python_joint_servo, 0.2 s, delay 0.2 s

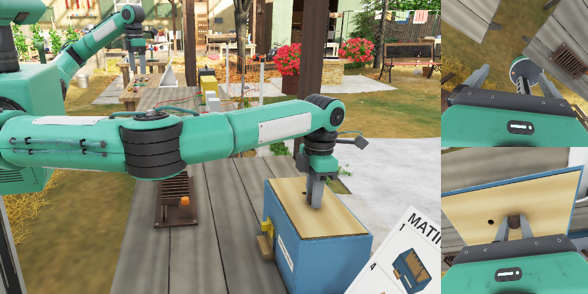R joints 95 34 -95 54 -85 91 24, 770 -352 177, 0 0 -100, -8 -100 0, 25. L joints 164 81 -129 116 115 -116 57, 382 461 381, 0 0 -100, 34 -94 0, 110. Torso joints 610. Base. Camera 410 -1004 576, 20 92 -35, 98 -21 -1
right.servo_j([1.663, 0.593, -1.657, 0.937, -1.488, 1.589, 0.425])
right.gripper.move(0.025)
left.servo_j([2.863, 1.417, -2.253, 2.021, 2.006, -2.026, 0.994])
left.gripper.move(0.110)
torso.move(0.610)
base.move(0.000, 0.000, 0.000)

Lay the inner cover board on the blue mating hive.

right.servo_j([1.649, 0.594, -1.658, 0.939, -1.492, 1.574, 0.426])
right.gripper.move(0.000)
